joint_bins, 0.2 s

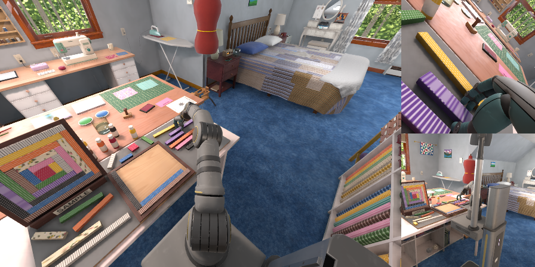R joints 50 63 22 54 9 38 -50, 583 -329 26, 0 0 -100, 100 1 0, 28, tips 13 19 104, 20 60 105, 6 60 106. Torso joints 554. Base. Camera -4 98 670, 49 -52 -70, -73 -69 0

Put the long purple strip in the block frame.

128 128 128 128 128 128 128 59 128 132 128 128 124 128 128 124 128 128 128 128 128
